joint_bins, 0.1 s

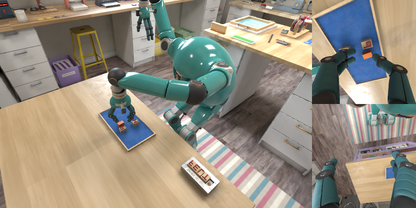R joints 49 144 28 109 -25 103 138, 292 -231 303, 0 0 -100, 0 100 0, 126, tips 0 -75 146, 12 74 147, -12 74 147. L joints 131 54 -82 74 -76 93 33, 616 138 73, 0 -1 -100, 96 -26 0, 39, tips 0 29 146, 12 -27 147, -12 -28 146. Torso joints 299. Base. Camera 807 711 686, -41 -63 -66, -85 53 3

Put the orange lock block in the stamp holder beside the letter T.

128 128 128 128 128 128 128 255 128 128 128 128 128 128 128 128 128 127 125 127 126 127 127 131 79 128 128 128 128 128 128 128 128 128 128 128 128 128
